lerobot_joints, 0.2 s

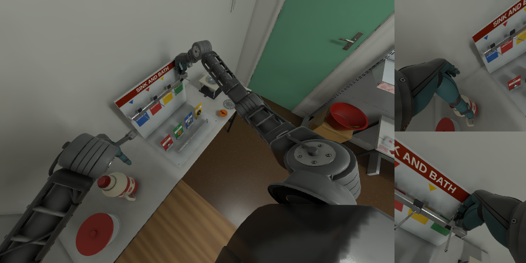R joints 43 40 -6 61 45 -61 -16, 704 -540 344, 19 0 -98, 98 0 19, 1, tips 15 39 124, 24 55 126, 6 56 125, -10 43 56. L joints 75 23 -73 109 44 -98 75, 522 -1 421, 0 0 -100, -100 0 0, 96, tips 15 12 123, 21 -106 124, 4 -106 125, -13 -107 122. Torso joints 532. Camera 200 -51 872, 29 -37 -88, -79 -61 0
{"right_j1.pos": 43.5, "right_j2.pos": 39.6, "right_j3.pos": -5.9, "right_j4.pos": 61.5, "right_j5.pos": 45.5, "right_j6.pos": -60.5, "right_j7.pos": -15.6, "right_grip.pos": 1, "right_thumb_x.pos": 14.7, "right_thumb_y.pos": 39.2, "right_thumb_z.pos": 124.1, "right_index_x.pos": 23.8, "right_index_y.pos": 55.1, "right_index_z.pos": 125.9, "right_middle_x.pos": 6.1, "right_middle_y.pos": 55.5, "right_middle_z.pos": 125.2, "right_ring_x.pos": -10.2, "right_ring_y.pos": 42.7, "right_ring_z.pos": 56.3, "left_j1.pos": 75.3, "left_j2.pos": 22.9, "left_j3.pos": -72.6, "left_j4.pos": 108.7, "left_j5.pos": 43.6, "left_j6.pos": -97.6, "left_j7.pos": 74.9, "left_grip.pos": 100, "left_thumb_x.pos": 15.1, "left_thumb_y.pos": 12.0, "left_thumb_z.pos": 123.1, "left_index_x.pos": 21.1, "left_index_y.pos": -105.7, "left_index_z.pos": 124.2, "left_middle_x.pos": 4.0, "left_middle_y.pos": -106.2, "left_middle_z.pos": 125.3, "left_ring_x.pos": -12.5, "left_ring_y.pos": -106.9, "left_ring_z.pos": 121.6, "t1.pos": 532.3}

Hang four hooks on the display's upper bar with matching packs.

{"right_j1.pos": 43.1, "right_j2.pos": 39.4, "right_j3.pos": -5.9, "right_j4.pos": 61.2, "right_j5.pos": 45.5, "right_j6.pos": -60.0, "right_j7.pos": -15.8, "right_grip.pos": 0, "right_thumb_x.pos": 16.8, "right_thumb_y.pos": 53.6, "right_thumb_z.pos": 118.6, "right_index_x.pos": 22.0, "right_index_y.pos": 47.0, "right_index_z.pos": 123.0, "right_middle_x.pos": 5.3, "right_middle_y.pos": 48.4, "right_middle_z.pos": 121.7, "right_ring_x.pos": -10.2, "right_ring_y.pos": 41.9, "right_ring_z.pos": 56.8, "left_j1.pos": 75.3, "left_j2.pos": 22.9, "left_j3.pos": -72.6, "left_j4.pos": 108.7, "left_j5.pos": 43.6, "left_j6.pos": -97.6, "left_j7.pos": 74.9, "left_grip.pos": 100, "left_thumb_x.pos": 15.1, "left_thumb_y.pos": 12.0, "left_thumb_z.pos": 123.1, "left_index_x.pos": 21.1, "left_index_y.pos": -105.7, "left_index_z.pos": 124.2, "left_middle_x.pos": 4.0, "left_middle_y.pos": -106.2, "left_middle_z.pos": 125.3, "left_ring_x.pos": -12.5, "left_ring_y.pos": -106.9, "left_ring_z.pos": 121.6, "t1.pos": 532.3}
